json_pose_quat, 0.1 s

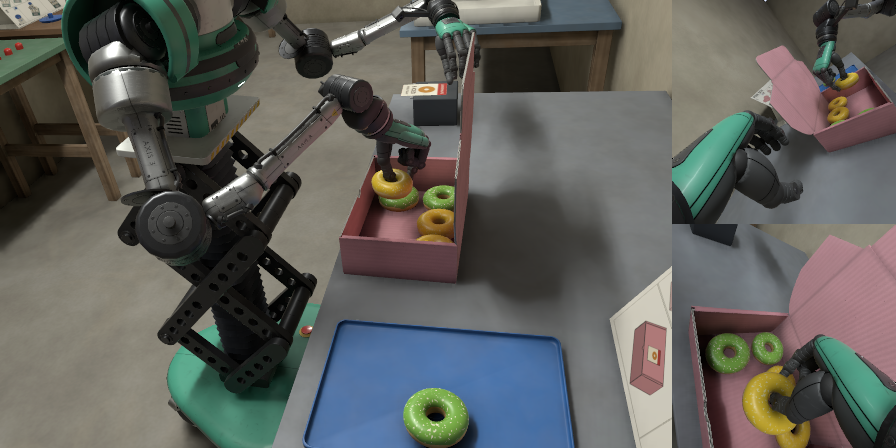R 414 -74 917, 0 -1 -100, 71 70 0, 10, tips 15 29 124, 16 63 125, 7 46 62, -10 43 56, -22 41 50. L 476 258 983, 18 -47 -86, -29 81 -50, 50, tips 15 -14 124, 21 -79 125, 4 -79 126, -13 -80 122, -28 -82 109. Base. Camera 570 -962 1442, -26 78 -56, 96 25 -10
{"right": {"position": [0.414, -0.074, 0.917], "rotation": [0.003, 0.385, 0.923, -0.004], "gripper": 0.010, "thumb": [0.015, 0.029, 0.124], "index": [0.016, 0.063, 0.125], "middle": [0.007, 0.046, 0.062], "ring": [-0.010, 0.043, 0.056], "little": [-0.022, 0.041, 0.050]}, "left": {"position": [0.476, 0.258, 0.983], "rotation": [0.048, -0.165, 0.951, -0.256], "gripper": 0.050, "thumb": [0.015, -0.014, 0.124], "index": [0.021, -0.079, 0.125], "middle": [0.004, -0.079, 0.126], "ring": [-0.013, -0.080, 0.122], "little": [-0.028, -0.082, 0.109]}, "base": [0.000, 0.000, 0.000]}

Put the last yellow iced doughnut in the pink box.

{"right": {"position": [0.413, -0.056, 0.873], "rotation": [0.004, 0.385, 0.923, -0.002], "gripper": 0.000, "thumb": [0.016, 0.038, 0.122], "index": [0.017, 0.054, 0.123]}, "left": {"thumb": [0.015, -0.015, 0.124], "index": [0.021, -0.079, 0.126], "middle": [0.004, -0.079, 0.125], "ring": [-0.013, -0.081, 0.122], "little": [-0.027, -0.081, 0.109]}}
